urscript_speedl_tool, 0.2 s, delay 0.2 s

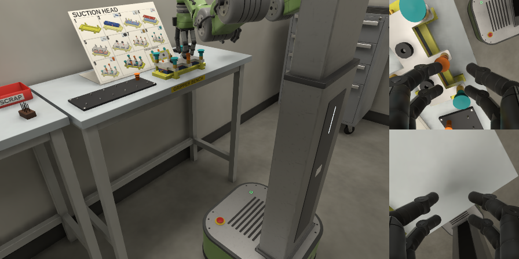R 154 303 1372, 0 100 0, 98 0 18, 40, tips 19 -28 147, 18 28 147, -18 28 146, -18 -28 147. L -43 294 1138, 0 100 1, 37 1 -93, 32, tips 18 24 147, 18 -24 147, -18 -24 146, -18 24 147. Base. Camera 1258, -1 51 86, 100 2 0

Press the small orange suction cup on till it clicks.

speedl(in_tool([0.000, 0.000, 0.000, 0.00, 0.00, 0.00]), a=5) # right
rq_move(174) # right
set_thumb([0.000, 0.000, 0.000]) # right
set_index([0.000, 0.000, 0.000]) # right
set_middle([0.000, 0.000, 0.000]) # right
set_ring([0.000, 0.000, 0.000]) # right
speedl(in_tool([0.002, 0.000, 0.027, 0.00, 0.00, 0.00]), a=5) # left
rq_move(189) # left
set_thumb([0.000, 0.000, 0.000]) # left
set_index([0.000, 0.000, 0.000]) # left
set_middle([0.000, 0.000, 0.000]) # left
set_ring([0.000, 0.000, 0.000]) # left
set_base([0.000, 0.000, 0.00])
